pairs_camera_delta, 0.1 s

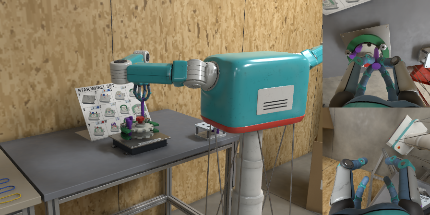R 633 -10 1957, 2 97 26, -96 8 -25, 56, tips 0 -35 123, 34 0 123, 0 35 123, -34 0 123. L -97 -44 1787, 1 97 25, 32 -24 92, 13, tips 0 12 121, 13 0 122, 0 -15 122, -14 0 122. Base. Camera 1494, 0 -97 -25

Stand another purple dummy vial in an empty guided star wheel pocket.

R: position x=+0 y=+0 z=+0 grip=-1 index index_x=+0 index_y=+0 index_z=+0 middle middle_x=+0 middle_y=-1 middle_z=+0 ring ring_x=+0 ring_y=+0 ring_z=+0 | L: position x=-28 y=+8 z=-3 rotation rx=+0.1 ry=-5.1 rz=-0.8 grip=-13 thumb thumb_x=+0 thumb_y=-17 thumb_z=-11 index index_x=-25 index_y=-1 index_z=-17 middle middle_x=-1 middle_y=+27 middle_z=-18 ring ring_x=+27 ring_y=-1 ring_z=-18 | base forward=+0 left=+0 turn_left=+0.0
